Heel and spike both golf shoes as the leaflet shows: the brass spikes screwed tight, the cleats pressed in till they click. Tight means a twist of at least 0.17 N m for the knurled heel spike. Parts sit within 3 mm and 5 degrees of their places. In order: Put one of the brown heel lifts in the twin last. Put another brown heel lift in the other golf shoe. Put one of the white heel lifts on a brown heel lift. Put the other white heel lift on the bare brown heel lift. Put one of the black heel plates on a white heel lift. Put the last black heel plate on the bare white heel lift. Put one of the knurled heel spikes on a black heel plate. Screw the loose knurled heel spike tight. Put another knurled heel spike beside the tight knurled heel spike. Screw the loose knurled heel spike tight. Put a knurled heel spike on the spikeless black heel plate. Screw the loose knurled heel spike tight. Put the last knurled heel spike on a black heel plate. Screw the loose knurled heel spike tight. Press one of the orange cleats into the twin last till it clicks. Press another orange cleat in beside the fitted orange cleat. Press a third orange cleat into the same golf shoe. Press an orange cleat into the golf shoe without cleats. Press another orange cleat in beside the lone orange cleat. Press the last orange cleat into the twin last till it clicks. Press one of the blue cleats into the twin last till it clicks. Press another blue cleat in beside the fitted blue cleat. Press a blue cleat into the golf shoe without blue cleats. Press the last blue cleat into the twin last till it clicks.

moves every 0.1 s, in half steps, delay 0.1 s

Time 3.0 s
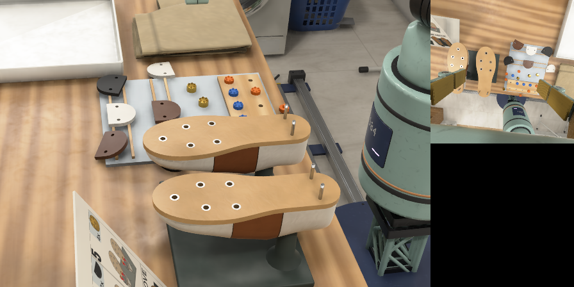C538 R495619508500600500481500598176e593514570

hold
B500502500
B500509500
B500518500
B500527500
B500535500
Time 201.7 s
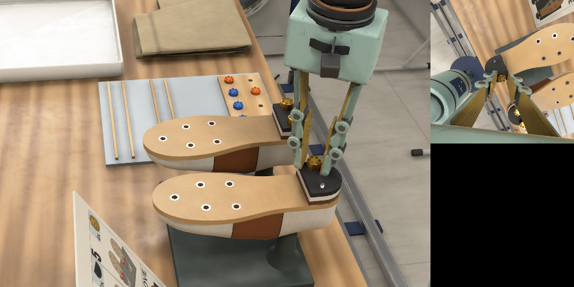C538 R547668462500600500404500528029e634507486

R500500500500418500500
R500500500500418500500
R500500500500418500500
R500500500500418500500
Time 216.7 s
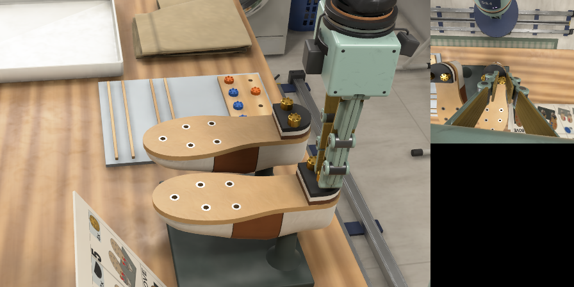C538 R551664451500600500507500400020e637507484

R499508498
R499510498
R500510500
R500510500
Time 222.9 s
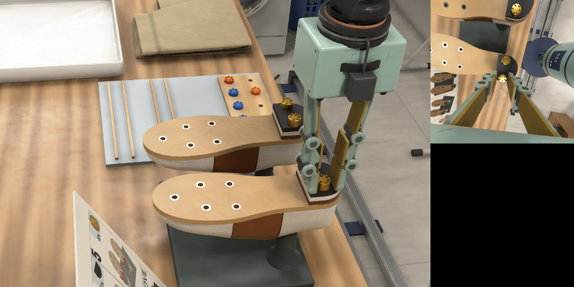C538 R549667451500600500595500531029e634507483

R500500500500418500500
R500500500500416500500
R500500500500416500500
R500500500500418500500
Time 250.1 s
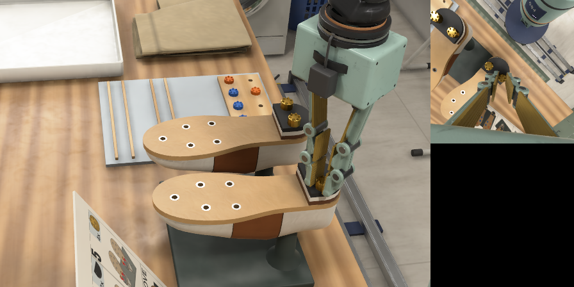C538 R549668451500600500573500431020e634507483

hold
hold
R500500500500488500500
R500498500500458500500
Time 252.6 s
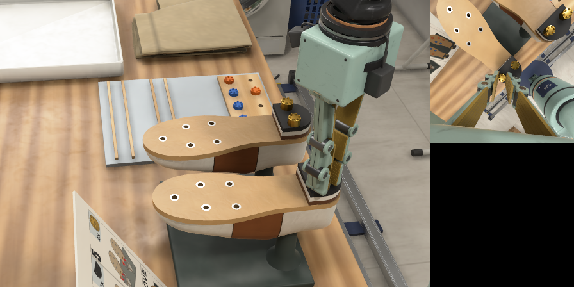C538 R549667451499600500569501573020e635507483

R499500498500534500500
R500500500500544500500
R500500500500542500500
R500500500500526500500
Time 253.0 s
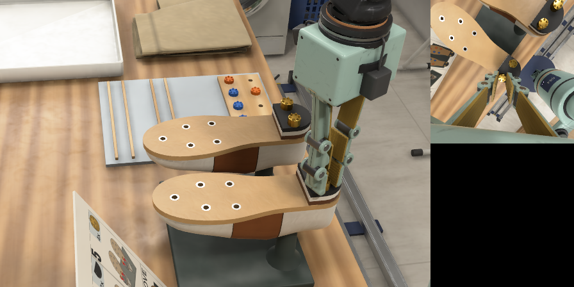C538 R549667451500600500581500559021e634507483

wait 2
R500500500500502500500
hold
R500500500500502500512
hold
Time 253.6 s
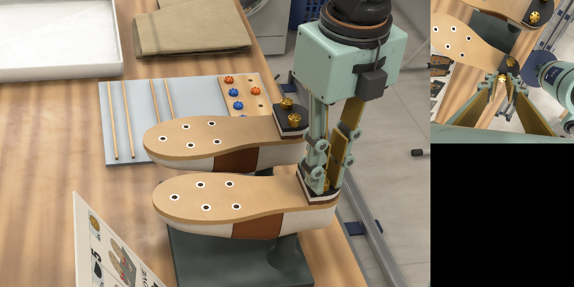C538 R549667451500600500587500550021e634507483

hold
hold
hold
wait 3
R500504500
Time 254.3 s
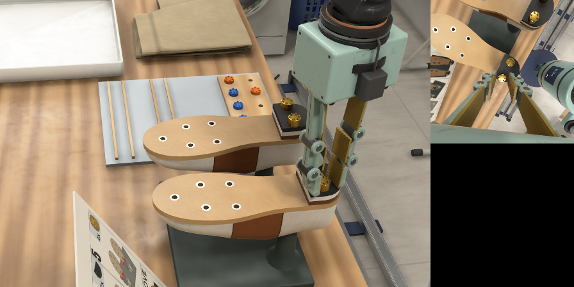C538 R549667451500600500587500549033e634507483

hold
hold
hold
R499472507
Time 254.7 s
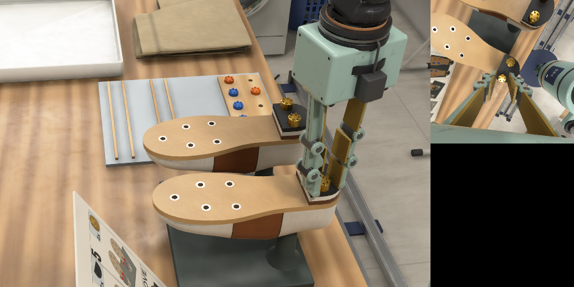C538 R549668451500600500587500549033e634507483

R500450522500496500500
R502450562498490501500
R502474597499486503500
R503490619502482504500
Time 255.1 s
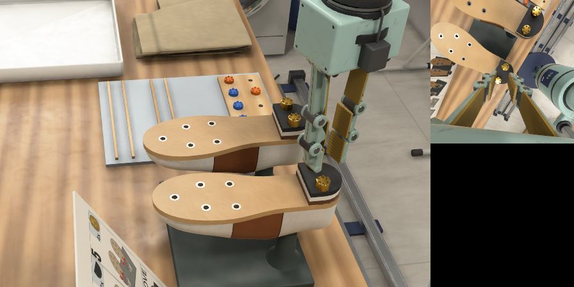C538 R549660459499600499585501553033e641506486

R506496620504478504500
R503500614506476504500
R504500612508476503500
R504502612509474504500
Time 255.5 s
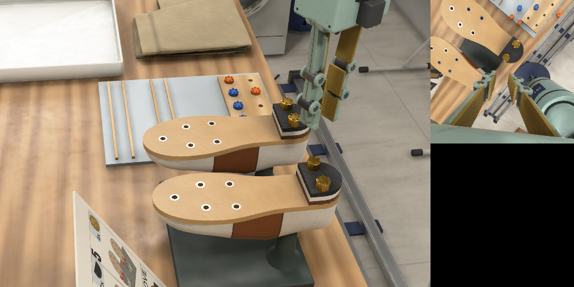C538 R550659483496600497575505566033e648505491

R503506610510474506500
R505512609510474506500
R503528606512472505500
R505544605512470505500
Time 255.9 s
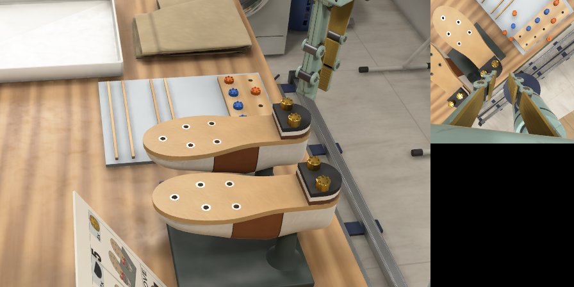C538 R550660505492600496561508579033e651505492

R505560605513468504500
R505572605513468504500
R503580606512468505500
R505580605512468505500
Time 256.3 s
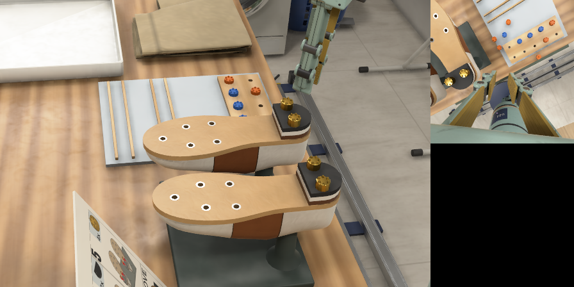C538 R551673526489599497541507591033e641506497

R507578604513470507500
R504578603514472506500
R508578601513476504500
R505574596513480503500
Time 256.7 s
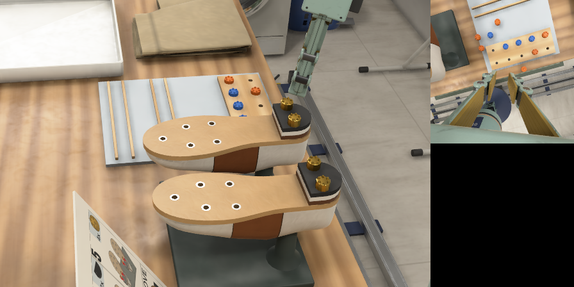C538 R551689547484599498520505598033e626509510

R507566581510484502500
R505558564510488502500
R504548545509492500500
R504540527
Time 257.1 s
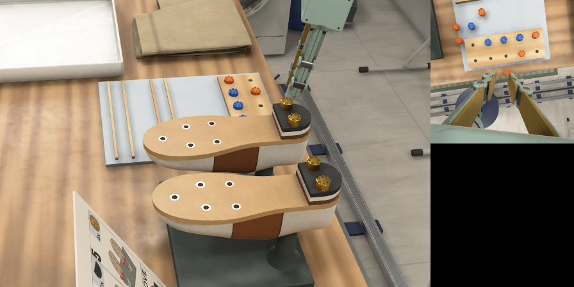C538 R552702562482598499509503600033e613515526

R502526513
R502512504504500500500
hold
hold
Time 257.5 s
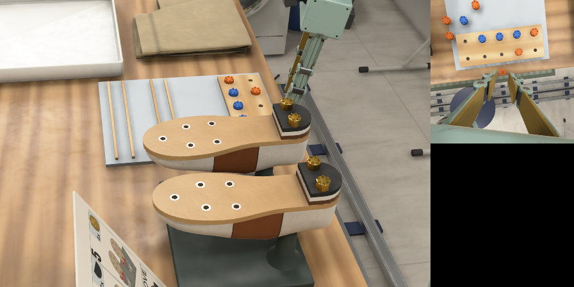C538 R552706565482598501508501600033e609517531

R498514501
R496526500
R494534501
R496530500
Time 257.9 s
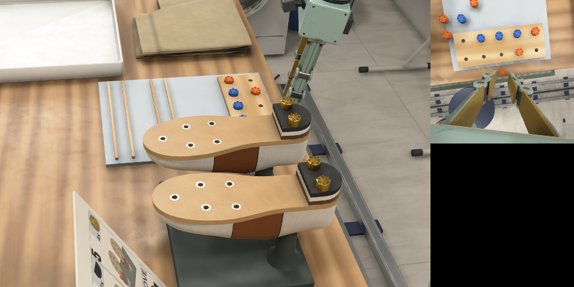C538 R552709565483598501508500600033e606519532

R497524499
R498518501
R498510501
R498504501
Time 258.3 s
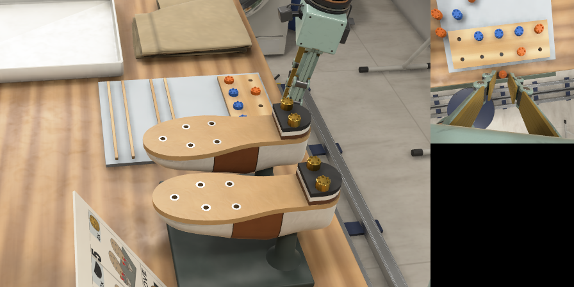C538 R551714565483598501508500600033e601521536

hold
R500500500
R500500500500500500477
hold
hold
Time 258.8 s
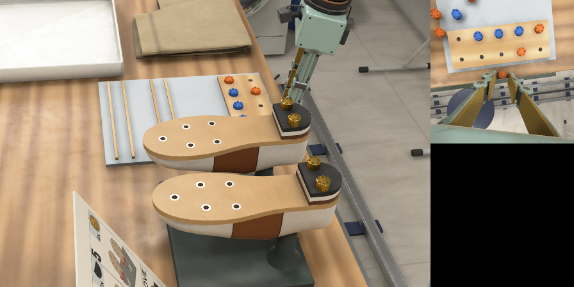C538 R551714565483598501508500600032e601522536

hold
hold
hold
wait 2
R496484500501498497500
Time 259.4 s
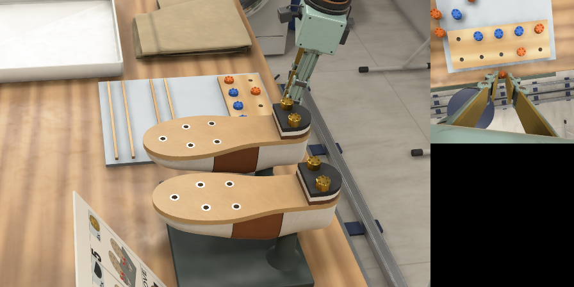C538 R551714565483598501508500600020e601522536

R492468502500498496500
R492458502501498493500
R484466504502498490500
R476476505504498485500
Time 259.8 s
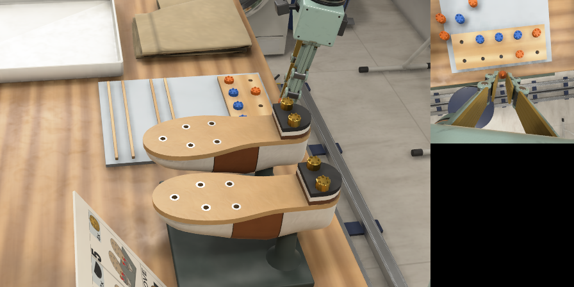C538 R550709565485599502507499600020e604519532

R470486511505496479500
R468488512506496477500
R466486512506496477500
R458488514507494470500
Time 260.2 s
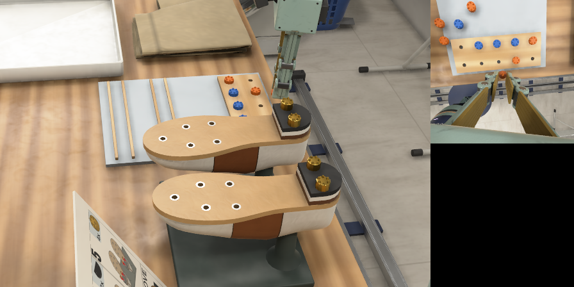C538 R544705567498600504504496600020e599520529

R444492517508490458500
R436496519510490448500
R438498520511490445500
R446500518510490448500
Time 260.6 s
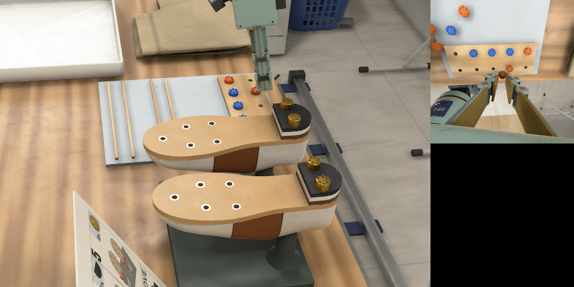C538 R534702570524597509497492600020e581529529

R449504514507490452500
R451506513505490453500
R453508512505492453500
R453510514506492454500
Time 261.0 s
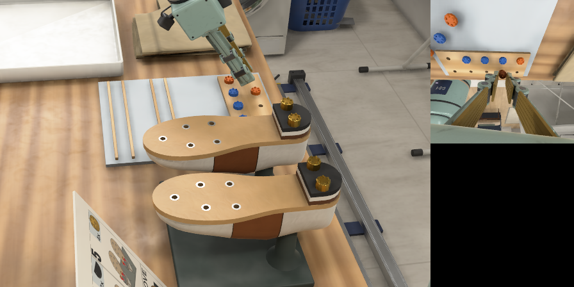C538 R523702574554583515487490599020e555548531

R455510513505492455500
R454512512503492456500
R453514512503494456500
R451518513503494456500
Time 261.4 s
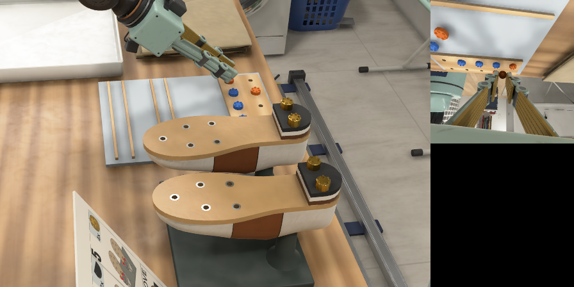C538 R513702577575563520480493598020e533570533

R449522514502494459500
R451524513503496461500
R459528512502496468500
R473532509500496478500
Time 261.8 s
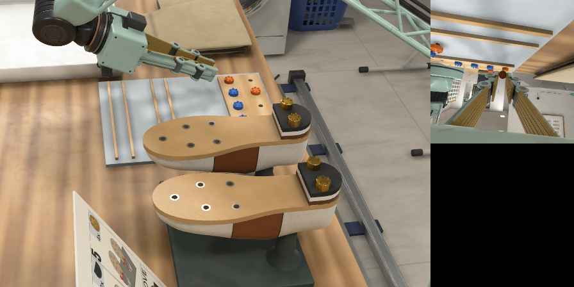C538 R502705580588541522477497597020e516598534

R488530504500496487500
R496526500
R500520500
R502516499
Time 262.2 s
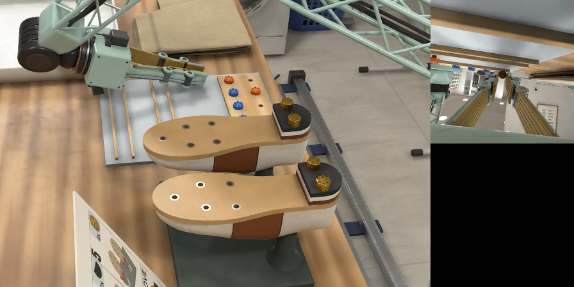C538 R498711581592531524475499597020e510612535

R502510499
hold
R500504500
hold
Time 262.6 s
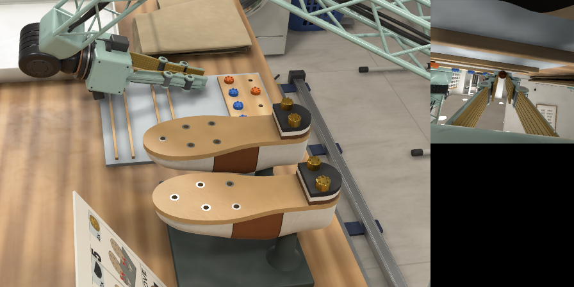C538 R498713581592531524475500597020e509614535

hold
R500500500
hold
hold
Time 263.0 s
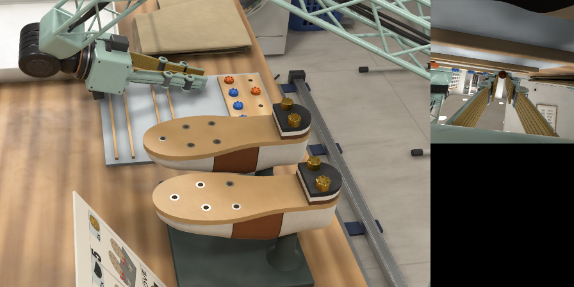C538 R498713581592531524475500597020e509614535

hold
R500500500500500500513
hold
hold
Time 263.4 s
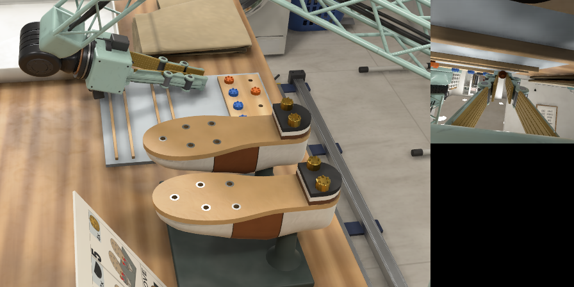C538 R498713581592531524475500597022e510613535

hold
hold
hold
hold
R500482500
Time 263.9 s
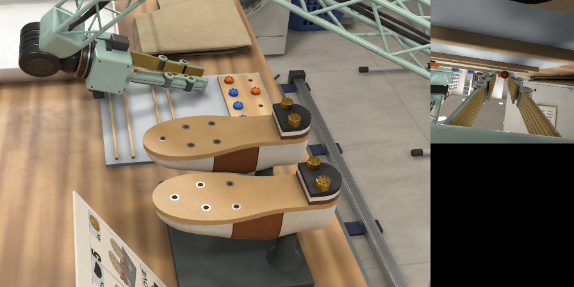C538 R498713581592531524475500597033e510613535

R502464499499500503500
R504460500494500519500
R508472503489500537500
R511478504488502548500
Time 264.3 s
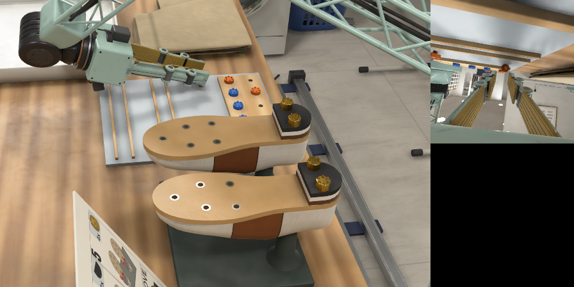C538 R499708581591535524475500597033e512606534

R510486502486502552500
R508488503487502554500
R508488503485502555500
R508488503485502555500
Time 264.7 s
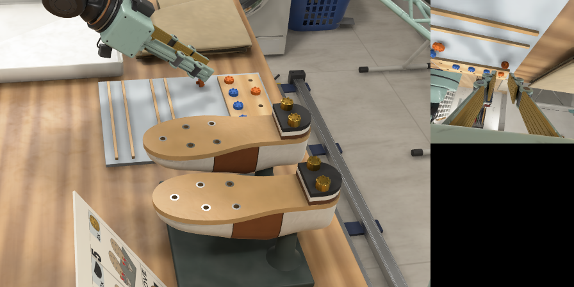C538 R501705582574564520475500597033e527579535

R511490504485500555500
R510490502485500555500
R511492504485500555500
R511492504485502555500
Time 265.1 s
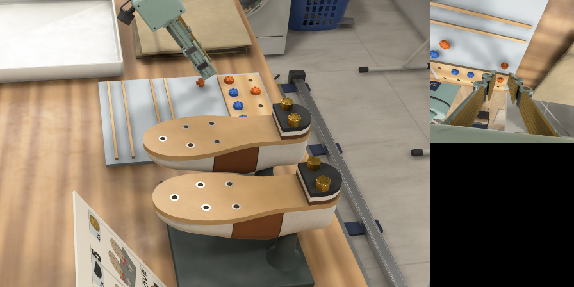C538 R503703582547587513474500597033e548555536

R513492504484502553500
R515492504484500553500
R516496505486500552500
R515504504487500546500
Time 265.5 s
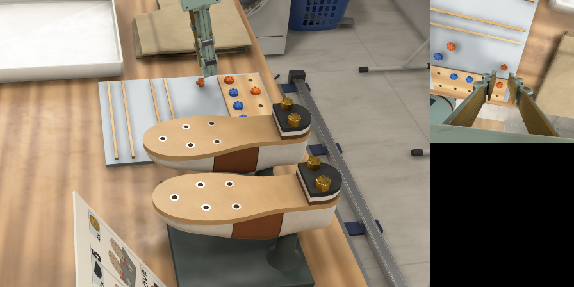C538 R506702583514599504475500597033e570538539

R512510505489500537500
R507510505
R504504503496502506500
hold
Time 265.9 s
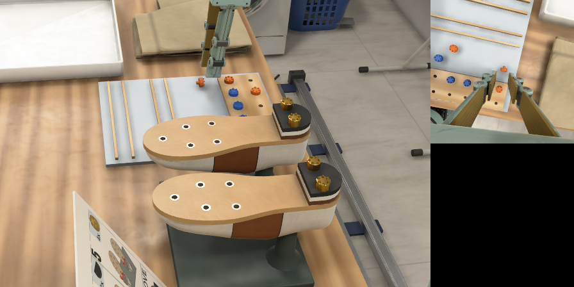C538 R508703584489599498475499597033e583532542

hold
R496514500500506500500
R494526501500510500500
R494534501500510500500
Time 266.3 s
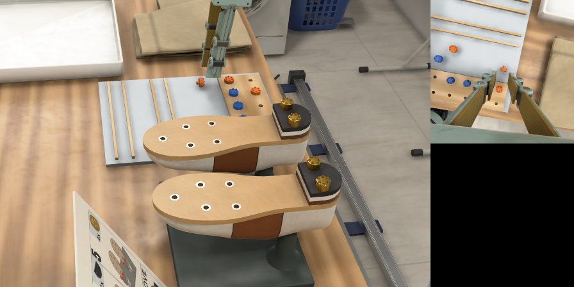C538 R508704584488599497477500597033e583532542

R496532500
R497524499
R497518499
R500510500
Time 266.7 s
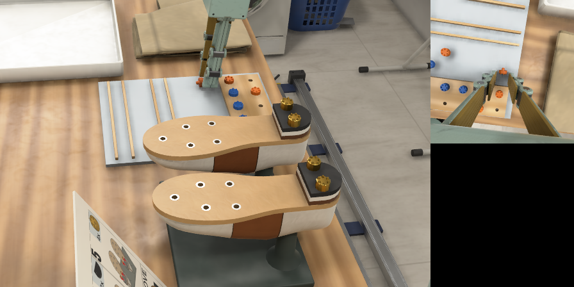C538 R507711584488599498481500598033e579535544

R500508500
hold
hold
hold
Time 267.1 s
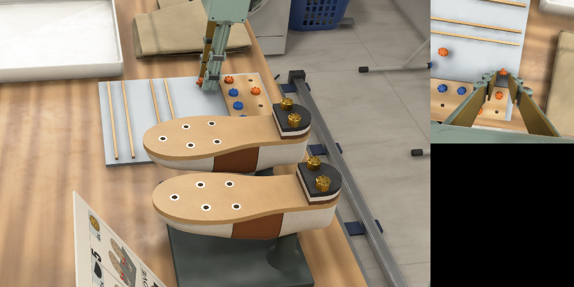C538 R507712584488599498481500598033e578536545

R500500500500500500477
hold
hold
hold
hold
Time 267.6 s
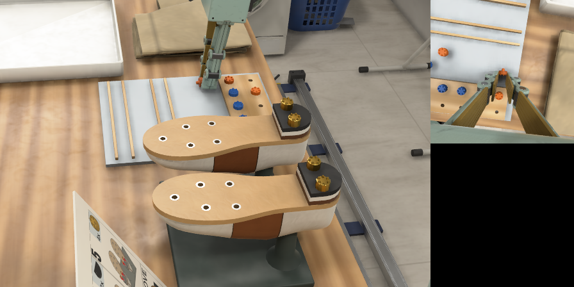C538 R507712584488599498481500598020e578536545

hold
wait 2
R499470494497502499500
R501442484494506496500
R500424451480518487500
